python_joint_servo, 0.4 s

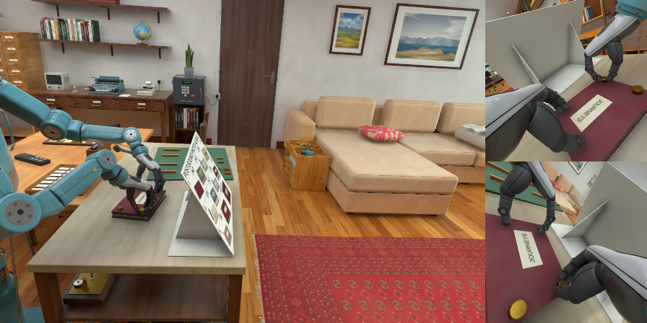R joints 25 22 -40 102 2 -74 46, 494 -148 841, 4 0 -100, 100 -5 4, 12, tips 15 32 125, 21 58 125, 4 60 125. L joints 49 2 -36 48 63 -58 -30, 552 -7 842, -21 -27 -94, -66 74 -6, 58, tips 18 -11 124, 21 -83 125, 5 -85 125. Torso joints 359. Base. Camera 293 -1109 1388, 49 79 -36, 86 -51 6
right.servo_j([0.431, 0.381, -0.700, 1.782, 0.032, -1.298, 0.806])
right.gripper.move(0.012)
right.move_thumb(0.015, 0.032, 0.125)
right.move_index(0.021, 0.058, 0.125)
right.move_middle(0.004, 0.060, 0.125)
left.servo_j([0.861, 0.037, -0.631, 0.837, 1.095, -1.007, -0.524])
left.gripper.move(0.058)
left.move_thumb(0.018, -0.011, 0.124)
left.move_index(0.021, -0.083, 0.125)
left.move_middle(0.005, -0.085, 0.125)
torso.move(0.359)
base.move(0.000, 0.000, 0.000)

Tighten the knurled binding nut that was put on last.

right.servo_j([0.432, 0.380, -0.700, 1.773, 0.028, -1.289, 0.807])
right.gripper.move(0.000)
right.move_thumb(0.018, 0.060, 0.113)
right.move_index(0.020, 0.041, 0.118)
right.move_middle(0.005, 0.051, 0.121)
left.servo_j([0.858, 0.033, -0.630, 0.814, 1.099, -0.998, -0.543])
left.gripper.move(0.059)
left.move_thumb(0.015, -0.010, 0.124)
left.move_index(0.021, -0.084, 0.125)
left.move_middle(0.004, -0.083, 0.125)
